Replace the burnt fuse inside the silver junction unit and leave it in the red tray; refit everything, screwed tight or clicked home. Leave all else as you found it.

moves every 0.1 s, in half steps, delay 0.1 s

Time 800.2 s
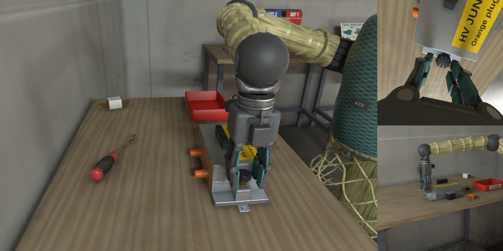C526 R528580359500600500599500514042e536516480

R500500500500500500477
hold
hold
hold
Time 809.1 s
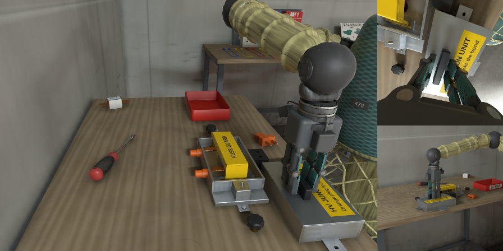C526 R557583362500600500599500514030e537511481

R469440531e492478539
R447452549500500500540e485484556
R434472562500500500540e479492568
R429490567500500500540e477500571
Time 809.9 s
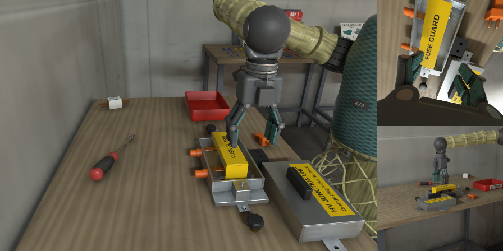C526 R533571385500600499599500514080e531507505

R455500541
R474500523
R488498511
R495498506
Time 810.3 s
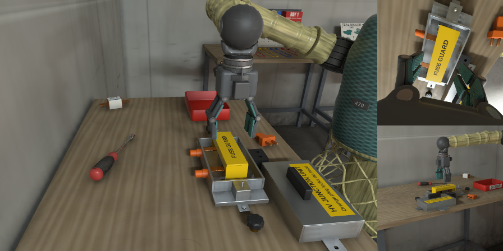C526 R524571393500600499599500514080e529509514

R497500503
hold
hold
hold
hold
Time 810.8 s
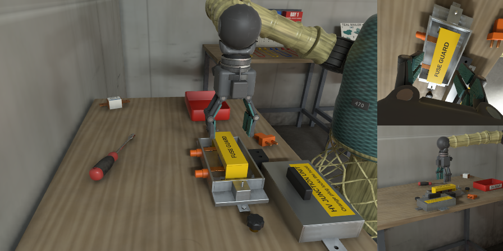C526 R524571393500600500599500514080e529508515

R500516500500500500490
R500534500e494518497
R500548500e491526498
R501550499e491524498
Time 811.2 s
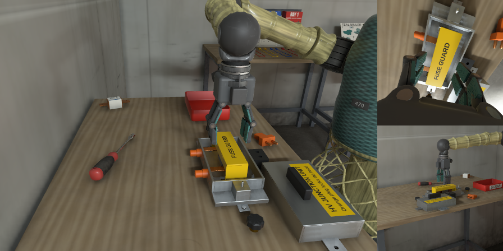C526 R524576393500600500599500514070e528510515

R503544500e493520499
R503536500e494518497
R500520500
R500506500
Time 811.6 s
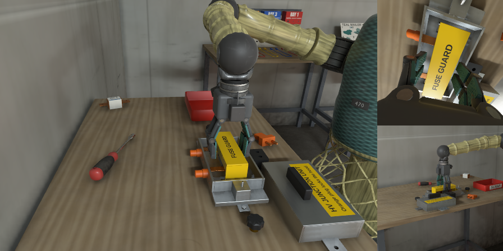C526 R524585393500600500599500514070e527515514

hold
R501498501500500500468
R500500500
hold
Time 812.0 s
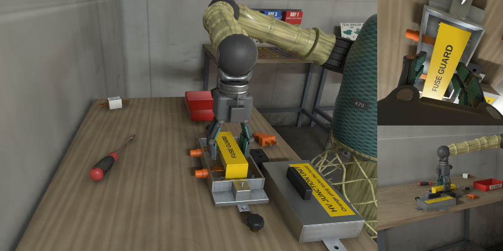C526 R524585393500600500599500514066e527515514

hold
hold
hold
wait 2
R500474500
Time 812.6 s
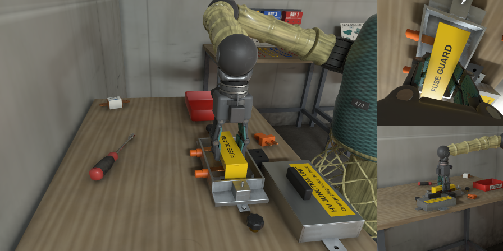C526 R524585393500600500599500514049e527515514

R497448503
R482428514e506474514
R465426527e504478525
R441442544e501486538
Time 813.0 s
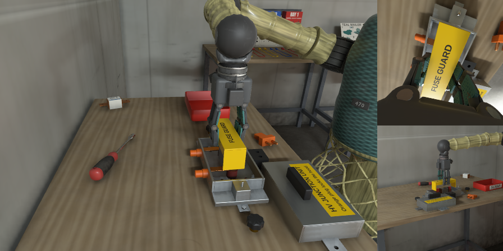C526 R521574395500600500599500514049e528511516

R428462556e498494547
R421484561e495504547
R420494562e494510546
R420502562e494514543
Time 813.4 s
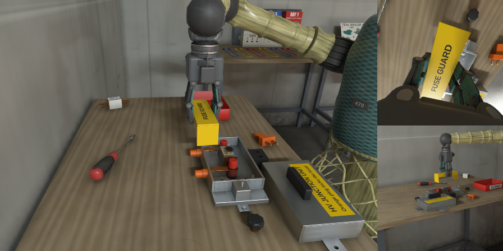C526 R505567407500600499599500514049e527509526

R420508562501500501500e495514541
R421518561e495518539
R424526558e493522534
R429542555e493528532
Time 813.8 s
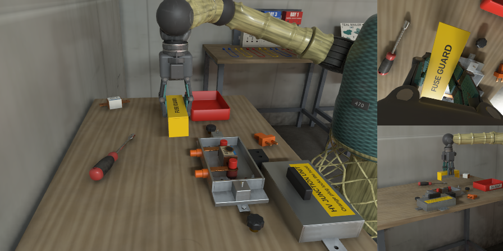C526 R488569420500600500599500514049e526513535

R440558548e492534527
R459570533e491536519
R478568515e492530509
R493552505e494522503
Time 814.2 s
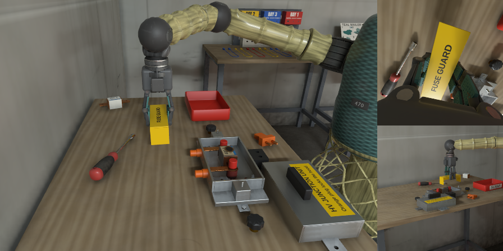C526 R476582429500600500599500514049e524520540

R500532500e497514503
R501514501
hold
hold
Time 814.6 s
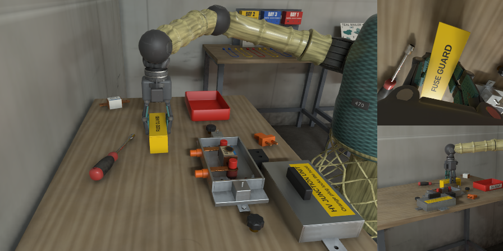C526 R476588430499600500599501514049e524523541

hold
R500500500500500500500
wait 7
R500500500500500500515
hold
hold
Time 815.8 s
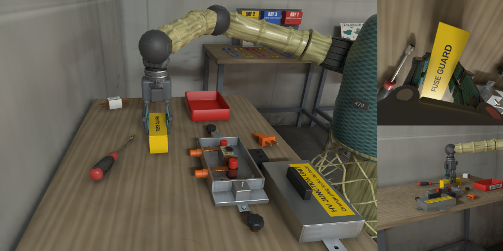C526 R476588430499600500599501514053e524523541

hold
R501492499
R503470497501500499500
R511450494
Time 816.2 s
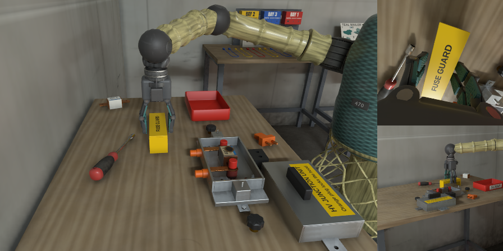C526 R476587430499600500599501514064e524523541

R537438482e507472495
R565442470e508472494
R584462460e506474487
R595482454500500500482e506476484
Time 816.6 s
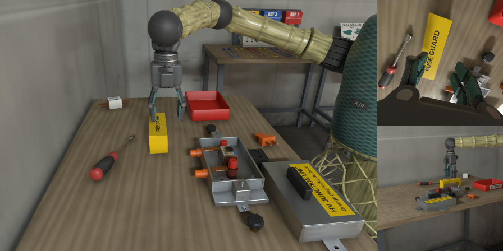C526 R485575425500600500599501514064e525517540

R599494452e503484479
R599498452e503486473
R597498452e504486471
R592500454e504486469
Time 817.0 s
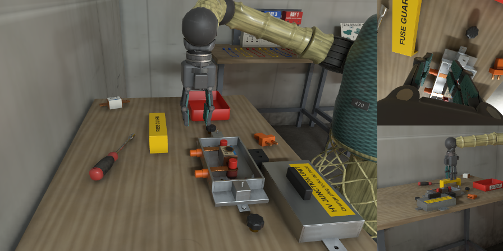C526 R507574415499600500599501514046e526513536

R572500465e503490473
R547500478
R526500489
R514498494
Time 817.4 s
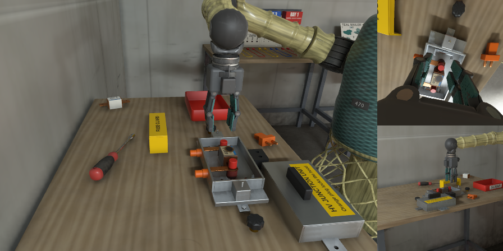C526 R521574409499600500599501514046e527510530

hold
hold
R500500500
hold
hold
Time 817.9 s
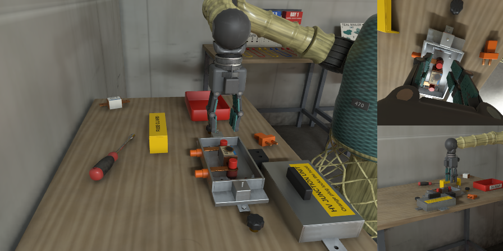C526 R522574409500600500599500514046e527510530

R500524500500500500490
R500546500e491526498
R500556500
R500548500
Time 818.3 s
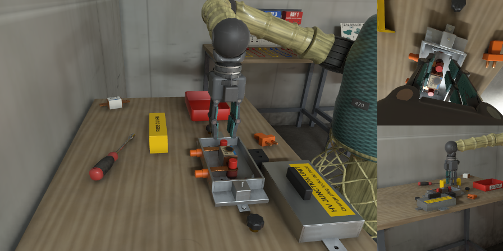C526 R522580408500600500599500514036e526512529

R501528501
hold
hold
R500498500500500500473
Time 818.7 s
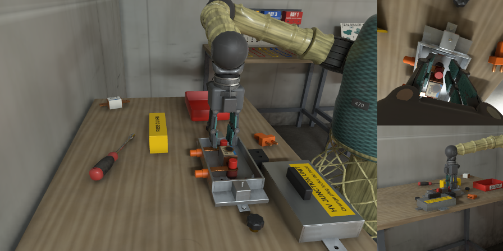C526 R522586409500600500599500514036e526515529

hold
hold
hold
hold
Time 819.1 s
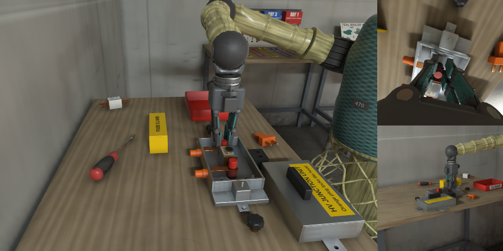C526 R522586409500600500599500514018e526515529

hold
R499476499
R497452503e506480508
R484438523e506480527
R467448546e505486545
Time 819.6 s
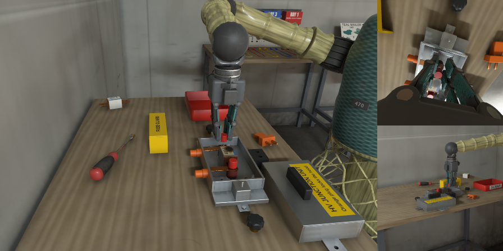C526 R521579409500600500599500514018e526513530

R450472565e503498559
R442496574e501510565
R439514577e499520567
R442528574e500524562
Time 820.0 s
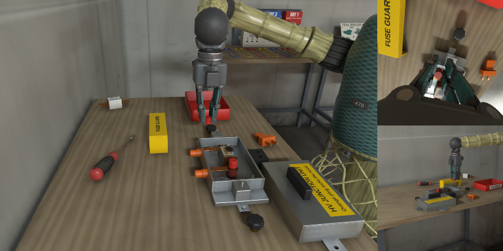C526 R510574424500600500599500514018e527512542

R450548565e498530552
R459564555e497534543
R474572535e496532529
R487568518e495528512
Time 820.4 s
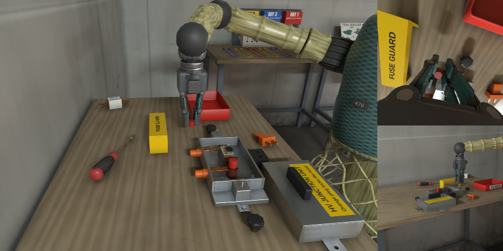C526 R500586437500600500599500514018e527518554

R496552504e494524503
R501532499
R503514500
hold
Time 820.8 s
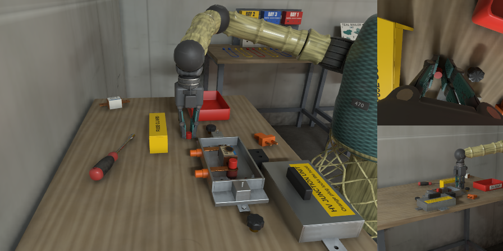C526 R499595438500600500599500514018e526523556

hold
R500500500
hold
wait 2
R501500499500500500515
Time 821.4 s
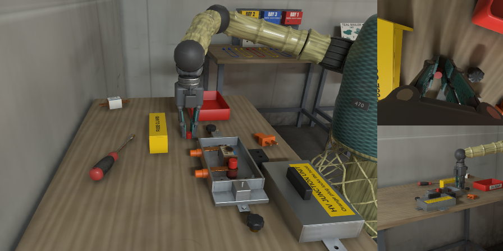C526 R499595438500600500599500514018e526523556

hold
hold
hold
R500498500
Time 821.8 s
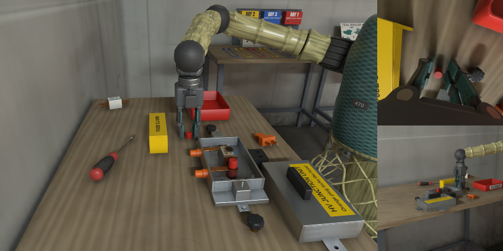C526 R499595438500600500599500514033e526523556

R501480499
R504456493500500500503
R514436472e503472479
R523430448e500470455
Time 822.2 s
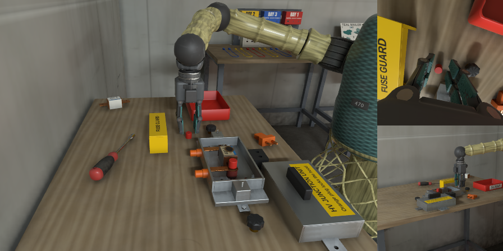C526 R499589437500600500599500514036e526521555

R532444426e499468435
R538462413e497476422
R543476404e497484414
R543488404e500488411
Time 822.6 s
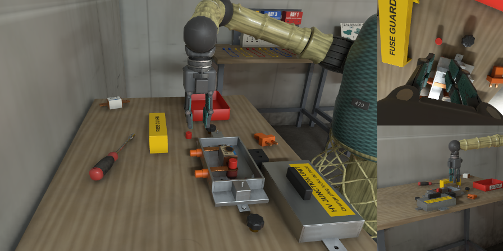C526 R506578421500600500599500514036e526515543

R543496404e502492411
R543498404e505494411
R543498404e508496410
R544500403e511498407
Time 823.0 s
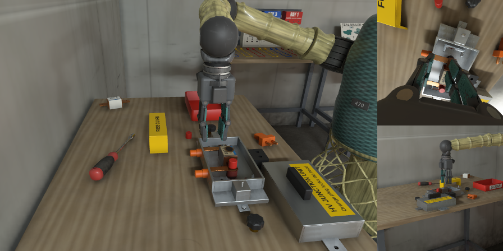C526 R516577400500600500599500514036e526513523

R543508404e512504409
R541518410e514508416
R529532438e508516440
R514542472e500520473
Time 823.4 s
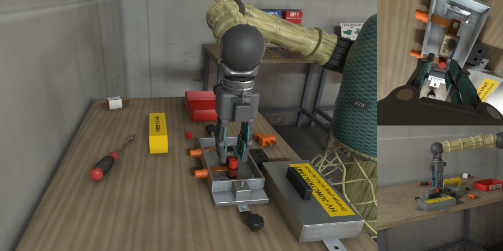C526 R525580380500600500599500514036e529513503

R503532494
R500514500
hold
R501498501500500500473
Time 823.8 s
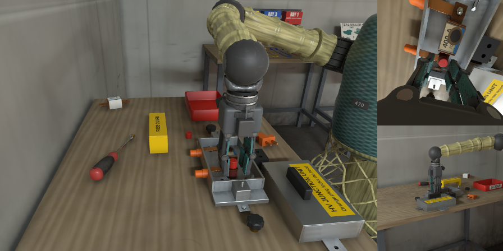C526 R526586378500600500599500514036e529516499

hold
hold
hold
hold
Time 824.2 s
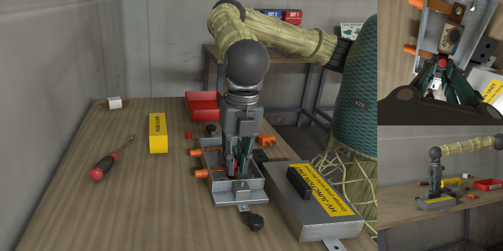C526 R526586378500600500599500514018e529516499

hold
R499474499
R504450501
R532436515e507468517
R561448528e503470530
